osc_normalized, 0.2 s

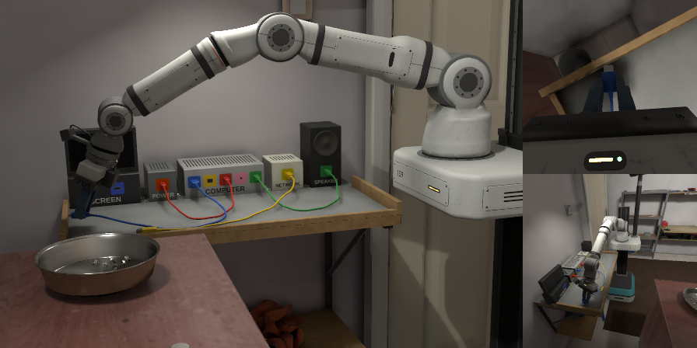R 865 -148 45, 37 -15 -92, -38 -92 0, 18. Base. Camera 834 1328 442, -23 -95 -22, -97 25 -3

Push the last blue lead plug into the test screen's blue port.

[-0.060, -0.079, 0.073, -0.010, 0.005, -0.227, 0.99, 0.000, 0.000, 0.000]
